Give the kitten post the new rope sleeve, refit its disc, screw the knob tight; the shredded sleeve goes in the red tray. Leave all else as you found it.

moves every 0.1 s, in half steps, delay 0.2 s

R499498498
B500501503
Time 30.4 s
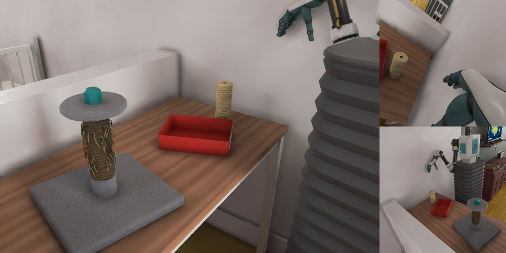C526 R589547526500600500430500572096t515488623i521606624m504606625r487607622l472604602e621559463

B500504510
R498496497 B500509520
B500514531
B500518540
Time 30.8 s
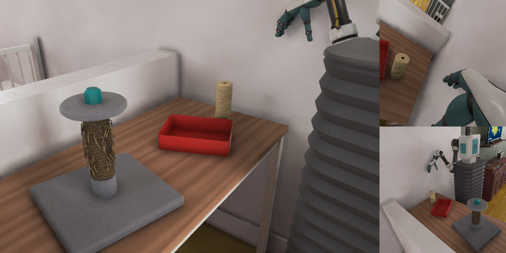C526 R587547525500600500429500570096t515488623i521606624m504606625r487607622l472604602e620559463

B500522549
B499526557
B499529564
B499531570
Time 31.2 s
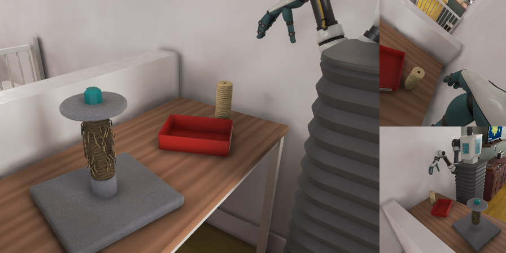C526 R567547514500600500420500561096t515488623i521606624m504606625r487607622l472604602e609559457

B498533574
B498535577
B498535579
B498535581
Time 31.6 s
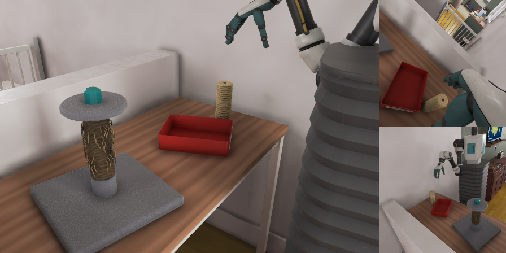C526 R539547490500600500409500542096t515488623i521606624m504606625r487607622l472604602e593559444

B498535579
B498534576
B498533573
B499531569
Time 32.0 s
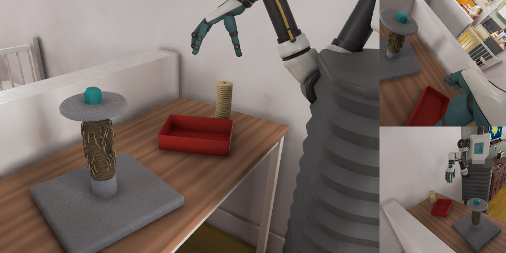C526 R513547453500600500401500516096t515488623i521606624m504606625r487607622l472604602e576559421

B499528564
B499525557
B499522548
B500517539
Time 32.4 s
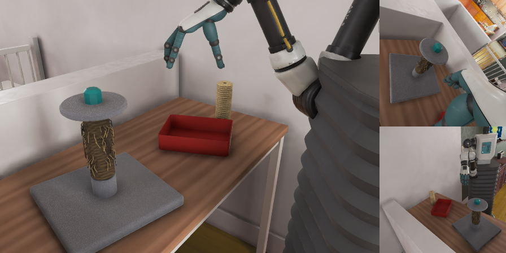C526 R501547426500600500400500499096t515488623i521606624m504606625r487607622l472604602e570559408

B500513530
B500509520
B500504510
hold
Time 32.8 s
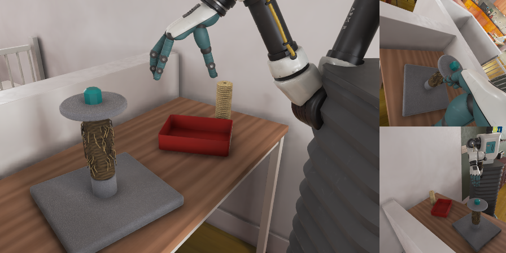C526 R497547408500600500401500488096t515488623i521606624m504606625r487607622l472604602e566559396

hold
hold
hold
hold
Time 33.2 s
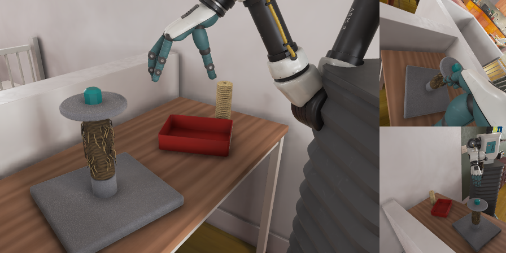C526 R496547407500600500401500487096t515488623i521606624m504606625r487607622l472604602e566559395

hold
hold
hold
R487494499500502500500t500502501i500498501m500498500r500498500l500498501
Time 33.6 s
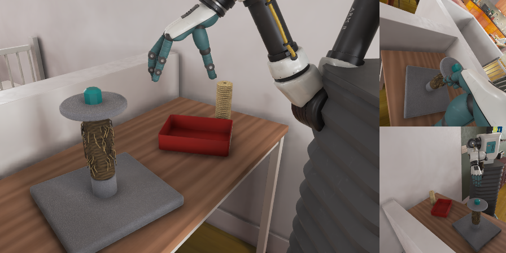C526 R496547406500600500401500487096t515488623i521606624m504606625r487607622l472604602e566559394

R473490500500504500500t500512501i500488501m500488500r500488500l500491505
R452484502500506500500t500511501m500488500l500492504
R435482505500508500500t500513500i500488500m500488500r500489500l501493503
R420480508500516500500t500511500i500489500m500488500r500488500l501489503
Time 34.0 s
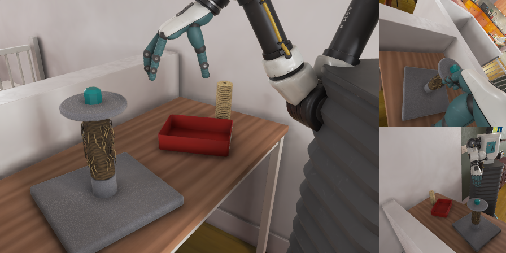C526 R493546407500600500401500489089t515495624i521597626m504599625r488599622l472599605e563559395

R414480510500524500500t500512500i500489500m500488500r500488500
R425484509500530500500t500507500i500497500m500498500r500493500
R443492506497534500500t501522498i500490499m500496499r500496500l499499499
R459496505497538500500t500506500i500497500m500498500r500498500l499500499
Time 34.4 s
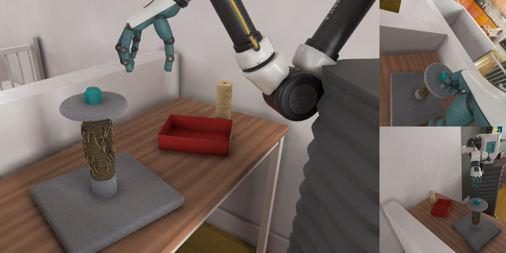C526 R476543409501600499400501502060t515509624i521584626m504585625r488585622l474584611e551554400

R465496506497538500500t501519497i500488499m500491499l499501498
R468496503500538500500t499491500i500502500m500498500
R471498504500538500500i500503500
R472498503499538498500t499487501
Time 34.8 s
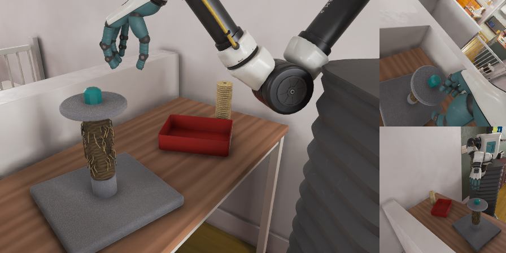C526 R467542411502600497404502528038t516525623i521576625m504580625r488582622l473582611e545549397

R474496501499536498500
R476496500502536499500
R476496500502538499500
R477496499502538499500
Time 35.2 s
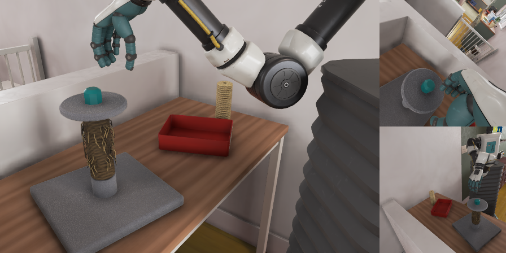C526 R460542411502600495415504553054t515512624i521581625m504581625r488582622l473584609e540545394

R477498499502536499500
R477498499502536499500
R477496499502538499500
R477496499503538500500
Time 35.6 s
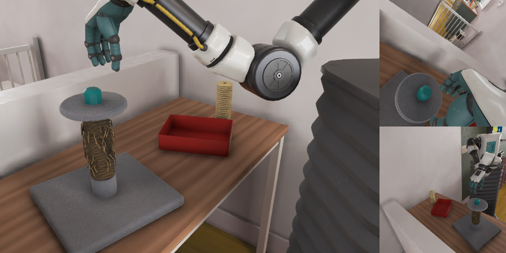C526 R455543412502600496433504574054t515512624i521581625m504581625r488582622l473584609e535541392

R478496496504536499500
R479498498506536501500
R480496497504536502500
R484496499502530503500
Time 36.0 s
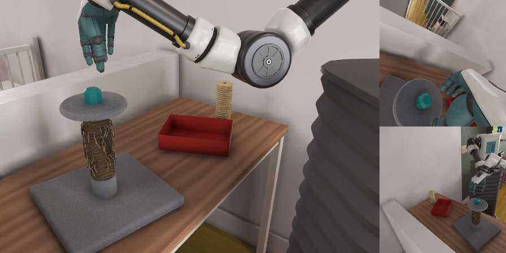C526 R450542412502600498455503589054t515512624i521581625m504581625r488582622l473584609e530534391

R487496499502524503500
R492498499503518500500
R496496498503514500500
R499496498
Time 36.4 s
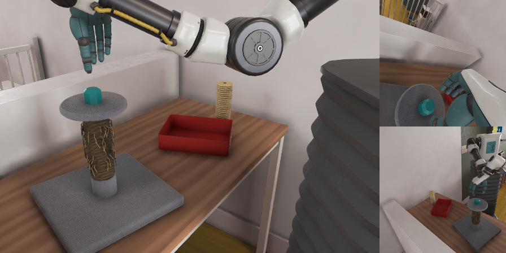C526 R446543412500600500476500597054t515512624i521581625m504581625r488582622l473584609e525527390

hold
hold
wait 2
R503496498
R505494497
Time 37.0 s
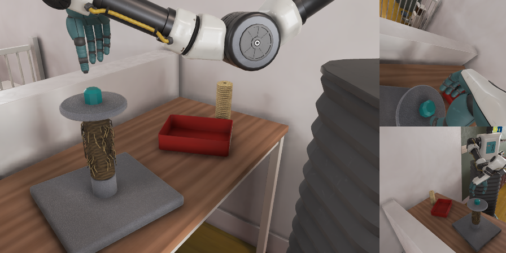C526 R445543412500600500479500598054t515512624i521581625m504581625r488582622l473584609e524526390

hold
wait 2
R503502498500504500500t500501500i500499500m500499500r500499500l500499500
R503508498500510500500
R503514498500518500500r500499500
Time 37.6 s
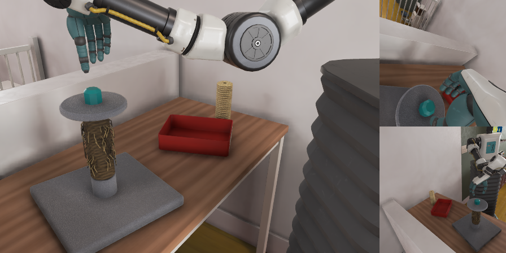C526 R445542412500600500479500598054t515512624i521581625m504581625r488582622l473584609e524526390

R503520500500524500500
R503528500500530500500
R503534500498534501500
R504536499498536501500
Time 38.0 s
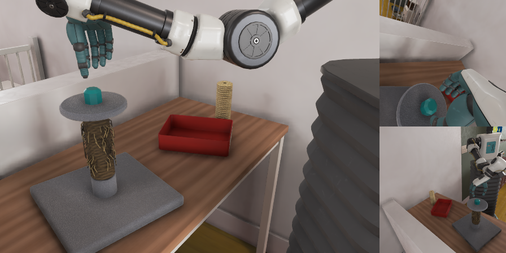C526 R446546412500600500490500600053t515513624i521580625m504581625r488581622l473583609e523525390

R504538499500536500500
R504534499500532500500
R503528500500526500500
R502520499500518500500
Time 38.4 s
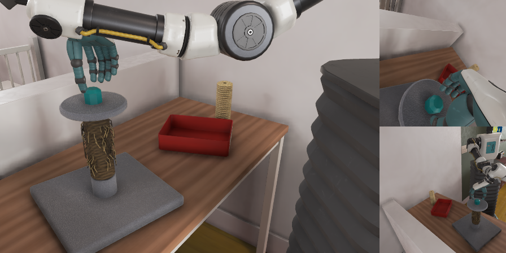C526 R446554412500600500515500599052t515513624i521580625m504581625r488581622l473583609e521521391

R503512498500512500500
R503504498
hold
hold
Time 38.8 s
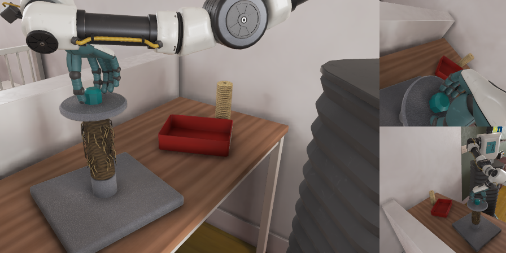C526 R446559412500600500530500596052t515513624i521580625m504581625r488581622l473583609e518517391

Rt500506500i500494500m500495500r500494500l500493500
Rt500512500i500488500m500489500r500488500l500487500
Rt500512500i500488500m500489500r500488500l500488500
Rt501500500i500499500m500499500r500495500l500497500
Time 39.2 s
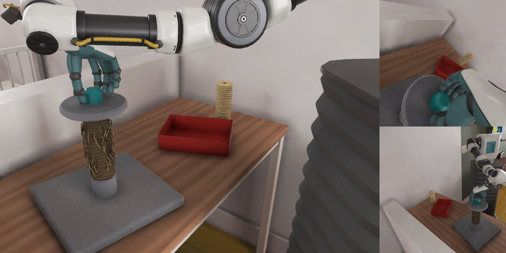C526 R446560412500600500530500595047t515516624i521577625m504578625r488578622l473579609e518517392

Rt501506499i500496499m500502500
Rt503524492i499488496m500497498
Rt504540484i499478494m500491497
Rt503531488i499481494m500493497
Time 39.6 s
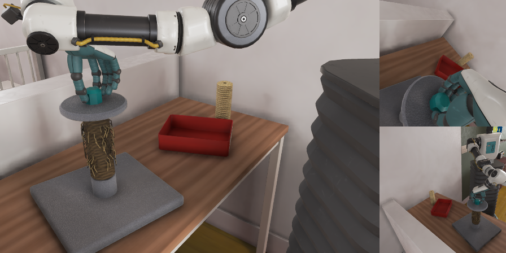C526 R446560412500600500530500595035t515523624i521572625m504574625r488570622l472572609e518517392

Rt502525491i499482495m500494498
R504494499500492500500t503527490i499481495m501493498
R504494499500482500500t503533487i499475493m501487497r500496500l500496500
R504494499498474501500t503535485i499473492r500494500l500494500
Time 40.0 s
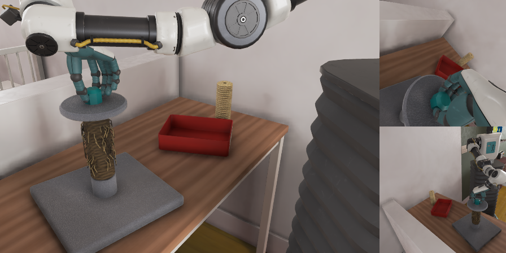C526 R445560412501600500530500596030t516527623i521572625m504573624r488571622l472573609e518517391

R503494500498468501500t503536484m500487497
R502494499500464500500t503537484
R503494498501464502500t503537484i499475492
R502494499500468503500t502535485i499476492
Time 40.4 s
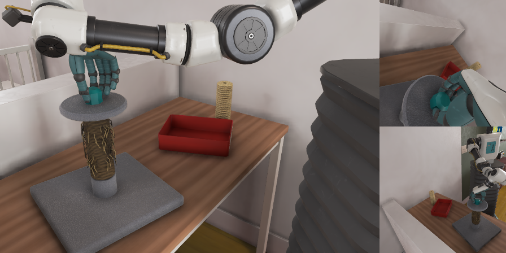C526 R446560412501600500510500599030t516527623i521571625m503571625r488565622l472567609e522524391

R502494499498476501500t502533487i499477493m501490497
Rt501531488i500479494m501491497
R502494499500496500500t501528490i500480495m501492498
Rt500526491i500482495
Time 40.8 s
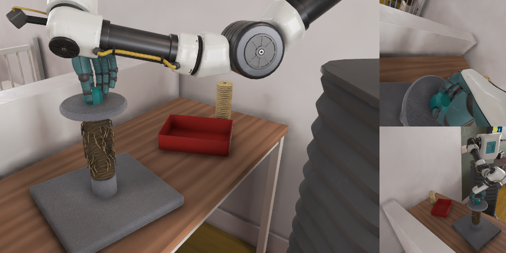C526 R446560412500600500490500599030t516526624i520571625m503570625r488565622l472567609e526530391

Rt501524492i499484496m501493498
Rt500522493i499485496
R502494499498486501500t500517495i499488497m501495498
R502494499498464501500t500516496m501495499
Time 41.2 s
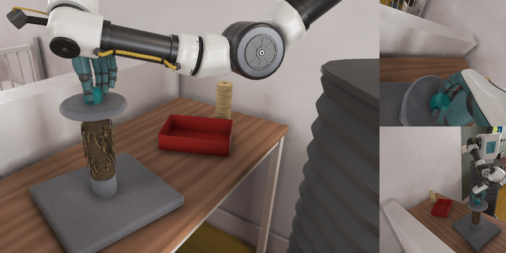C526 R446560412500600500489500599030t515526624i522570625m503571625r488565622l472567609e527530391

R503496498500438500500t501515496i499489498
R503496498500412500500t501518495i499488497
R502496499499394498500t501520494
R502496499500390500500t502521494i499487497
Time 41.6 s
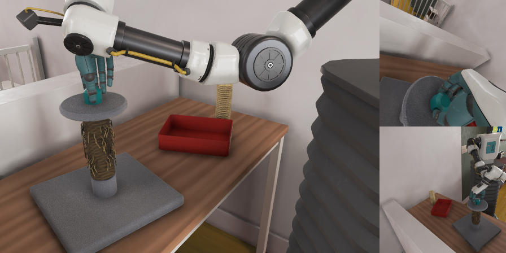C526 R446560412500600500459500591031t514525624i521570626m504571625r488565622l472567609e531536391

R500496500500390500500t502522494m501494498
R500496500498388501500t502523493
R500496500498388501500
R500496500500388500500t501522494i500488497m500496499
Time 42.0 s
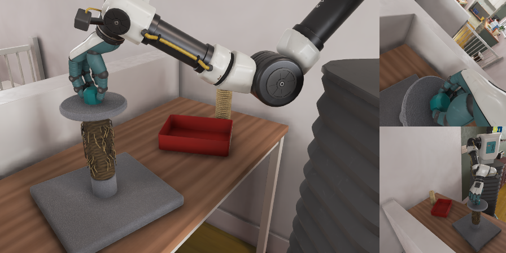C526 R446560412500600500406500535030t515524624i521569625m504570625r488565622l472567609e540546399

R497496500499388498500
R497496500499388498500
R497496500499388498500
R496496498497388500500t498521494i499490497m500497499
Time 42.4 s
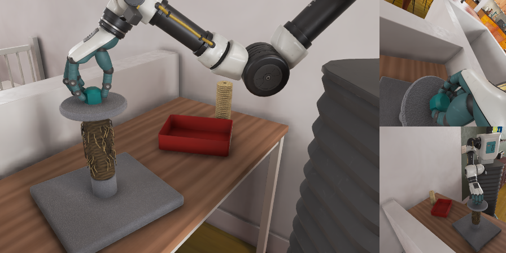C526 R446560412500600501410500457031t516524624i521569625m504569625r488565622l472567609e539546416

R496496498497392500500t498520494
R498496497497402500500m500498499
R498496497499410498500t497522494
R497496495499422498500t497525493i499487497m500496499
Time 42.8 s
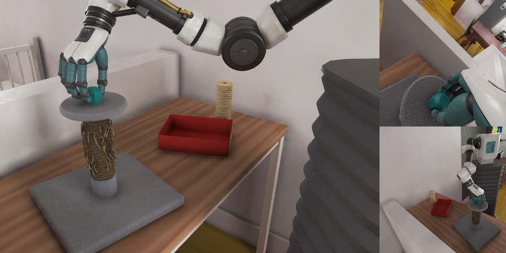C526 R446560413500600500465500406031t517524624i521569625m504569625r488565622l472567609e528535426

R497496495500436500500t498525492i499486497
R498494494500458500500t498512497i500493498m500498499
Rt500499500i500499500m500500499
R501496494502506499500t500497500i500502500m500502500r500503500l500503500
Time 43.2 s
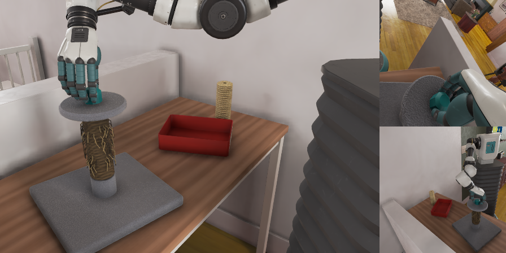C526 R446560413499600500516500401030t518525624i521570626m504570625r488565622l472567609e516517422

R503496493502522499500t499495500i499504500m500504500r500505500l500505500
R503496498500540497500t497493500i499507500m500507501r500512500l500512500
R504496499499560498500t496493500r500511500l500511500
R506496501500576500500i500503500m500504500
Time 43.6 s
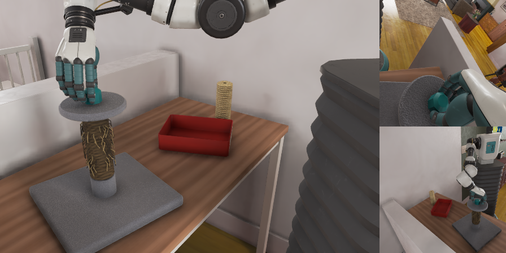C526 R445560412499600500510500400039t519519624i521574625m504573625r488568622l472571609e516517421

R506498498500594500500t498499500
R505496497500604500500
R504496495500610500500
R502494496500610500500t500501500
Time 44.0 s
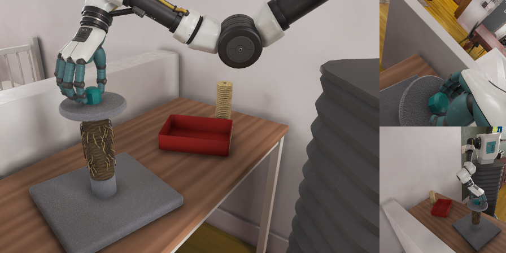C526 R446560412500600500453500412049t515514624i521578626m504578625r488578622l472580609e527533426

R500496497500610500500
R500496497500610500500
R502498496502610499500
R502496496502612499500
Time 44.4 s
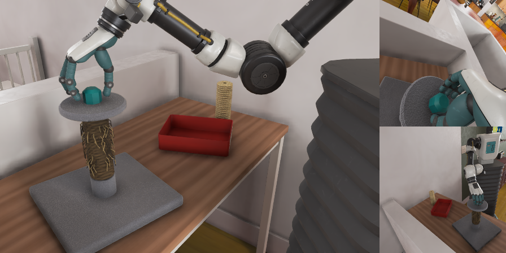C526 R446560412500600499404500471048t515516624i521578626m504578625r488578622l472580609e538546418

R502496496503610498500
R502496496503610498500
R502496496503610498500
R500496497502610499500
